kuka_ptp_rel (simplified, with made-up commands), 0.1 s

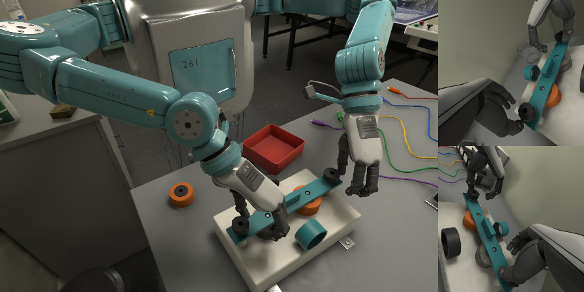R joints 103 29 -111 84 80 -42 34, 588 -97 123, 0 -1 -100, 86 51 -1, 37, tips 16 23 124, 21 75 126, 4 74 125. L joints 99 31 -103 87 69 -50 45, 590 113 123, 0 0 -100, -93 37 0, 36, tips 14 -23 124, 22 -74 125, 4 -74 125. Torso joints 386. Base. Camera 795 -242 523, -70 28 -66, 42 90 -6

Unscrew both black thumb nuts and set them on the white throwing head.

R: PTP_REL {A1 -0.27, A2 0.88, A3 1.07, A4 2.09, A5 -4.63, A6 -2.91, A7 6.77}
R: GRIP(38.0)
R: SET_thumb({thumb_x -1.5, thumb_y 0.2, thumb_z -0.1})
R: SET_index({index_x 0.0, index_y -1.0, index_z 0.0})
L: PTP_REL {A1 0.48, A2 1.23, A3 -0.44, A4 1.81, A5 1.71, A6 1.75, A7 -3.78}
L: GRIP(38.2)
L: SET_thumb({thumb_x 1.3, thumb_y -0.4, thumb_z 0.3})
L: SET_middle({middle_x 0.0, middle_y 1.0, middle_z -0.1})
